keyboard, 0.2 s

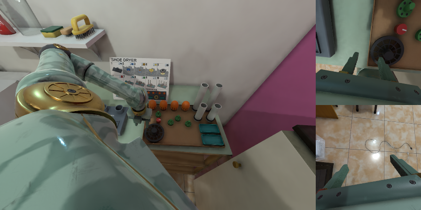R 52 890 -545, -9 84 -53, -96 -21 -17, 110. L -88 520 315, -1 100 -2, 98 1 -18, 51. Base. Head 50 49. Camera 1389, 0 75 66, 100 0 0

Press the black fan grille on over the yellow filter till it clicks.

L> d39 f8 s5 e3
